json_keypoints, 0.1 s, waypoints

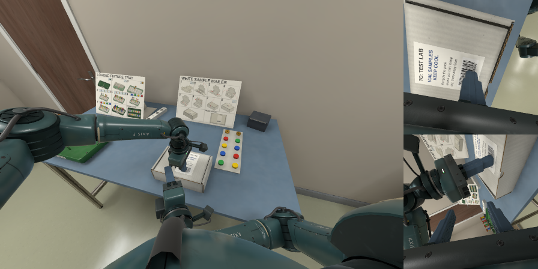R 364 43 174, 96 17 -22, -24 11 -96, 60. L 460 -4 83, 0 -1 -100, -88 47 0, 0. Base. Head -11 40. Camera 113 -16 556, 75 -14 -65, -19 -98 0
{"right": {"points": [248.3, 22.3, 200.3, 373.0, 38.7, 212.4, 354.0, 47.2, 135.7]}, "left": {"points": [460.1, -3.4, 203.0, 451.5, 0.7, 83.0, 469.1, -8.8, 83.1]}, "base": [0.0, 0.0, 0.000], "head": [-0.188, 0.702]}

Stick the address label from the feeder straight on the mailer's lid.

{"right": {"points": [248.5, 22.0, 200.3, 373.1, 39.2, 212.3, 354.0, 47.4, 135.5]}, "left": {"points": [459.8, -3.3, 196.6, 451.3, 0.7, 76.6, 468.9, -8.7, 76.7]}, "base": [-0.1, -0.8, 0.000], "head": [-0.185, 0.701]}
